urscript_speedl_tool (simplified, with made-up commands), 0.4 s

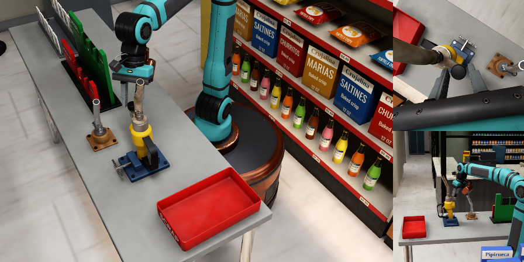R -199 754 942, -9 94 -33, -97 0 25, 37. Camera 1789, -1 68 74, 100 1 0

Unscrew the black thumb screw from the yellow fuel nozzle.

speedl(in_tool([0.002, 0.004, 0.000, 0.38, 0.00, -1.02]), a=5)
rq_move(218)
